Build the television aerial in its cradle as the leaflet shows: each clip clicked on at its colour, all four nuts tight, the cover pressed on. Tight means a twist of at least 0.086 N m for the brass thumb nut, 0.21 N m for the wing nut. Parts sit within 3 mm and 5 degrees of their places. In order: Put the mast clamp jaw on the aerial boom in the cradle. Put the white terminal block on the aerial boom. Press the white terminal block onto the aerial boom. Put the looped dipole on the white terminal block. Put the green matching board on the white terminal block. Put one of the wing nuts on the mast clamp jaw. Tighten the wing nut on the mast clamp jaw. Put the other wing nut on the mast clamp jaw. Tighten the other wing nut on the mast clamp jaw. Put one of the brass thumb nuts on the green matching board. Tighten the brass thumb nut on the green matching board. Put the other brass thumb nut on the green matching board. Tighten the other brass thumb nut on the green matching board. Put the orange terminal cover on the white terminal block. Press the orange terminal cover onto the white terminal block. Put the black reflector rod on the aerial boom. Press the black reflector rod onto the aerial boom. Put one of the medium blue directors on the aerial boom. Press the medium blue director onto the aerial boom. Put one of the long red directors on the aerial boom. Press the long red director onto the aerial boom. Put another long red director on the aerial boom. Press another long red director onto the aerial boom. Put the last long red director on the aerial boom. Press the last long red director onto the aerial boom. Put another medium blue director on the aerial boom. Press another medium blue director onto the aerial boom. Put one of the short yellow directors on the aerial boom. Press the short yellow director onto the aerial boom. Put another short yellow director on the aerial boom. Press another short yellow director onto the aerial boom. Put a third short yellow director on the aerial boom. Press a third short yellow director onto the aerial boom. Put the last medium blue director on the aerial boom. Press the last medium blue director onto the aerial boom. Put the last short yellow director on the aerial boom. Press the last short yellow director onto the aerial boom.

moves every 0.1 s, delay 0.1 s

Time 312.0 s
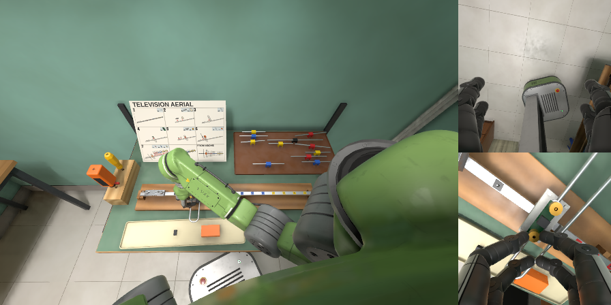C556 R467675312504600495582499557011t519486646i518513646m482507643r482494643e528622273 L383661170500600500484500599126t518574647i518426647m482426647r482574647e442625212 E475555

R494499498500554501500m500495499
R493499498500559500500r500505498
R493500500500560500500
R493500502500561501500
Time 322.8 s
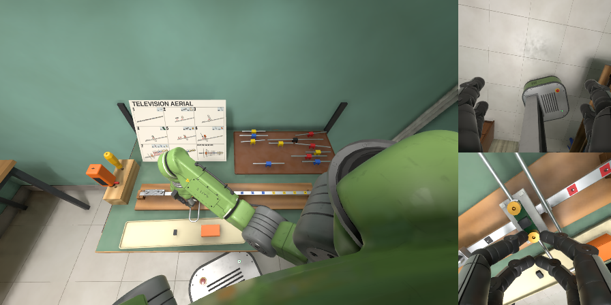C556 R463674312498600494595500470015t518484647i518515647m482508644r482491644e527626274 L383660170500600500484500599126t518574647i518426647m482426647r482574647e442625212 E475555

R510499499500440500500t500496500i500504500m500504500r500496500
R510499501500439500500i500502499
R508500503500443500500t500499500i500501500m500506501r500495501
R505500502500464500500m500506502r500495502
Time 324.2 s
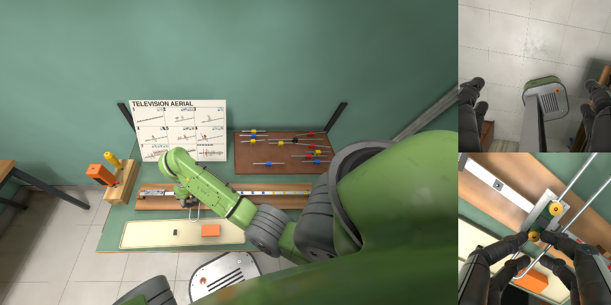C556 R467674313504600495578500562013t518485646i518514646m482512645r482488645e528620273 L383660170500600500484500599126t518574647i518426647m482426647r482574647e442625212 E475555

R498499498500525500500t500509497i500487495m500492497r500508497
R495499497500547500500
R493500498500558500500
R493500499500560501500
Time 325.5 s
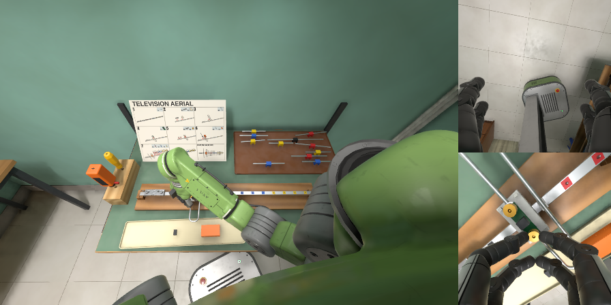C556 R461674312496600495580500439012t518486646i518513646m482509644r482492644e527628274 L383660170500600500484500599126t518574647i518426647m482426647r482574647e442625212 E475555

R502499500500499500500t500501500i500499500m500498500r500501500
R503499499500486500500t500499500i500501500m500499500r500501500
R506500498500464500500t500499500i500502500m500501500r500499500
R509500497500447500500t500498500i500502500m500503500r500498500
R510500499500441500500t500497500i500502500m500504500r500497500
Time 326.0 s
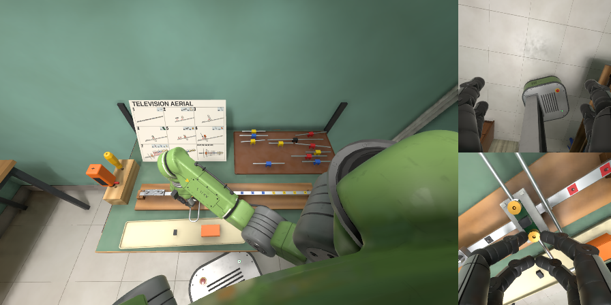C556 R463674312499600494595500470015t518484647i518515647m482508644r482492644e527626274 L383660170500600500484500599126t518574647i518426647m482426647r482574647e442625212 E475555

R510499500500439500500m500504500r500496500
R509499502500439500500t500499500i500502500m500505502r500494502
R507500502500453500500m500505502r500494502
R504500501500476500500m500505502r500494502
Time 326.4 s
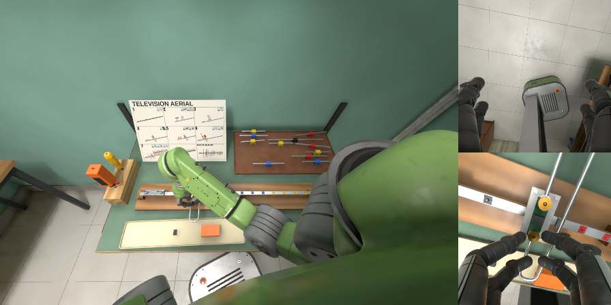C556 R466674312504600495585500553020t518482647i518517647m482513645r482487645e528621273 L383660170500600500484500599126t518574647i518426647m482426647r482574647e442625212 E475555

hold
hold
hold
Rt501506500i500495500m500496500r500504500
hold
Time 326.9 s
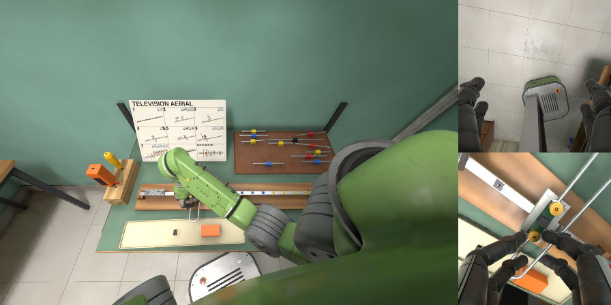C556 R467674312504600495578500563020t518482647i518518647m482517646r482483646e528621273 L383660170500600500484500599126t518574647i518426647m482426647r482574647e442625212 E475555

Rr500504500
Rt500503499i500496499m500497499r500503499
Rt500506497i500491496m500493497r500507497
R501500500500505500500t500508496i500488495m500491496r500509496
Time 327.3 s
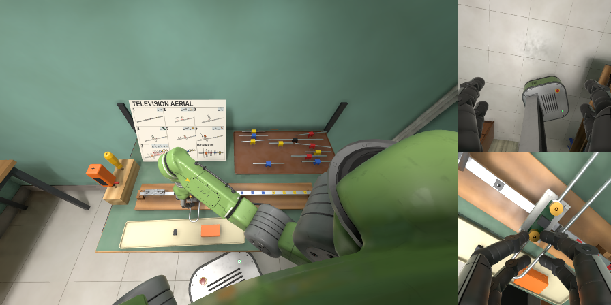C556 R467674312504600495578500563012t519487647i518514647m482511645r482488645e528621273 L383660170500600500484500599126t518574647i518426647m482426647r482574647e442625212 E475555

R498500499500525500500t500507497i500490496m500493497r500507497
R495499498500547501500t500509497i500488496m500494498r500506498
R493499498500558501500i500487495m500495498r500505498
R493500499500560500500t500509496
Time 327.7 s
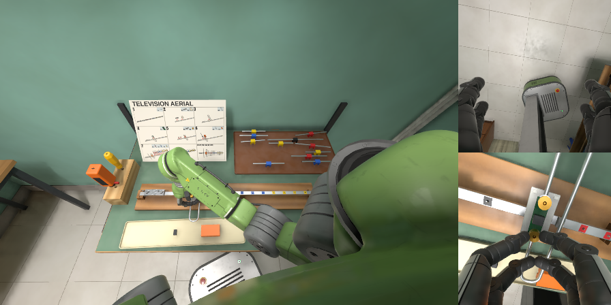C556 R465674312501600494598500522010t519487647i518513646m482506643r482493643e528623274 L383660170500600500484500599126t518574647i518426647m482426647r482574647e442625212 E475555

R493500501500560500500t500509497i500489496m500496499r500504499e498508502
R494500503500556500500t500508497i500491497m500498500r500502500
R497499502500536501500t500507497m500499500r500501500
R500499501500514501500t500506497i500493497m500499500r500501500
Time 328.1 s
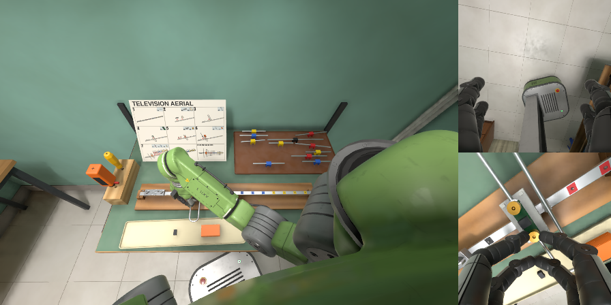C556 R462674312496600495581500441010t518487647i518513647m482507644r482493644e527627274 L383660170500600500484500599126t518574647i518426647m482426647r482574647e442625212 E475555

Rt500505498i500494498m500501500r500499500
Rt500504499i500495499m500502501r500498501
R502500500500500500500t500503499i500497499
Rt500501499i500499499m500499500r500501500
R502500499500495500500t500500499i500500499m500499500r500501500
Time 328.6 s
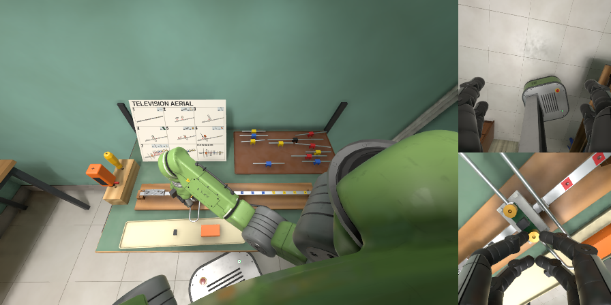C555 R462674313496600495580500439012t518486647i518514647m482508645r482492645e527628274 L383660170500600500484500599126t518574647i518426647m482426647r482574647e442625212 E475555

R505500498500475500500t500499500i500501500m500500499r500500499
R507499497500454500500t500498500i500502500m500502500r500498500
R509499498500443500500t500498500i500503500m500503500r500497500
R510500499500440500500t500497500i500504500m500504500r500496500
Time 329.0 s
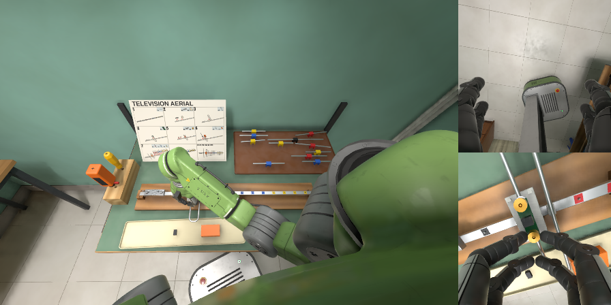C556 R464674312499600493600500491016t518484647i518516646m482509644r482491644e527624274 L383660170500600500484500599126t518574647i518426647m482426647r482574647e442625212 E475555

R510500501500439500500i500502500m500505500r500495500
R508499502500443500500t500499500m500506501r500494501
R505499502500464500500m500506502r500495502
R503500501r500496502
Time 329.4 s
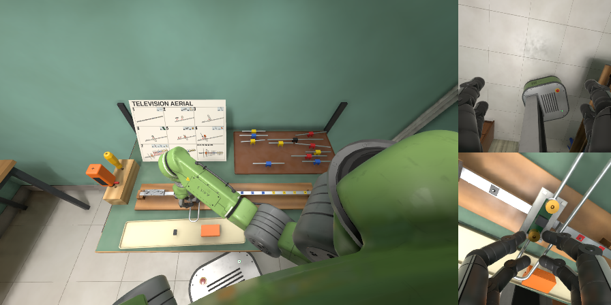C556 R467674312504600494579500561020t518482647i518518646m482515645r482485645e528620273 L383660170500600500484500599126t518574647i518426647m482426647r482574647e442625212 E475555

Rm500503501
hold
R501499500501500500500t500503500i500497500m500498500r500502500
Rt500506500i500495500m500496500r500505500
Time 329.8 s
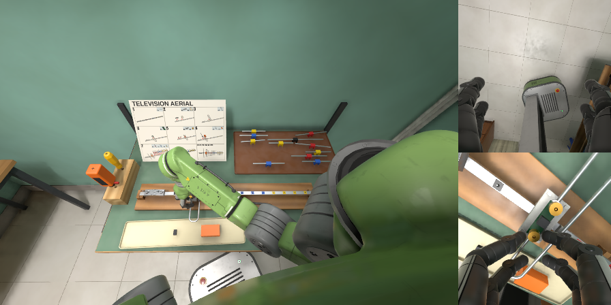C556 R467674313504600495578500562019t518482647i518517646m482517646r482483646e528620273 L383660170500600500484500599126t518574647i518426647m482426647r482574647e442625212 E475555

hold
Rt500501500i500499500m500499500r500501500
R501500500t500504498i500495498m500496499r500504498
Rt500507496i500489495m500491496r500508496
R501500500500505500500t500509496i500488495m500490496r500510496
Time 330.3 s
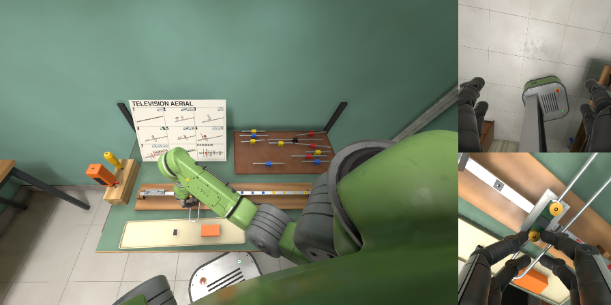C555 R467674313504600495578500563014t518485647i518515647m482514646r482487646e528620273 L383660170500600500484500599126t518574647i518426647m482426647r482574647e442625212 E475555

R498500499500525500500t500510497i500487495m500491497r500509497
R495499497500547500500m500495498
R493499498500558500500
R493500500500560501500t500509496r500504498
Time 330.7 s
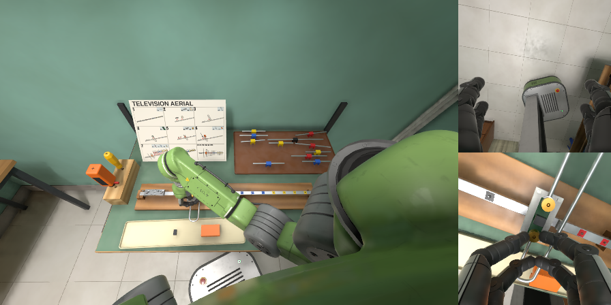C555 R465674312502600494598499521010t518487647i518513646m482507644r482494644e527623274 L383660170500600500484500599126t518574647i518426647m482426647r482574647e442625212 E475555

R493500502500560501500t500507497i500490497m500498499r500502499
R494500502500556500500t501506497i500492497m500499500r500501500
R497500501500536500500t501505498i500493498m500500501r500499500
hold
